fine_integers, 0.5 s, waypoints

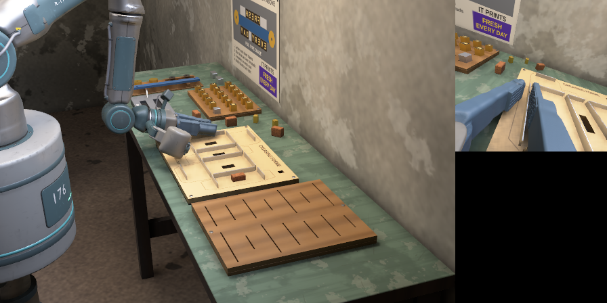R 437 377 19, 87 39 -29, 42 -91 4, 13. Base. Camera 681 -1115 651, -12 90 -42, 99 12 -3
43654,37659,1866,-22904,-5345,-17181,1300,0,0,0

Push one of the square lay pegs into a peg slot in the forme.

43846,37515,3534,-22892,-5356,-17192,1300,-15,20,2
